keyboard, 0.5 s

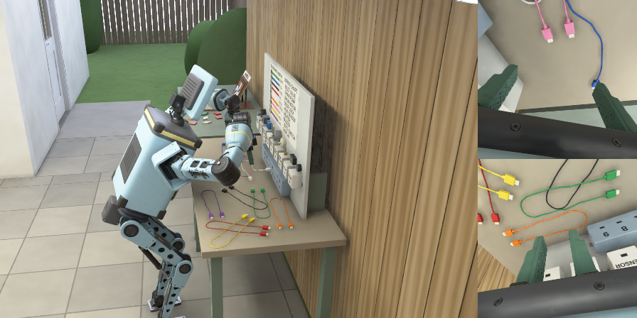R 60 908 2022, 21 98 1, -2 -1 100, 30. L -10 978 2611, 12 94 33, -94 -1 34, 97. Base. Camera 1160, 0 41 91, 100 0 0

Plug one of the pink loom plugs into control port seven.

L> d30 f65 s15 i6 q18 l1 x67
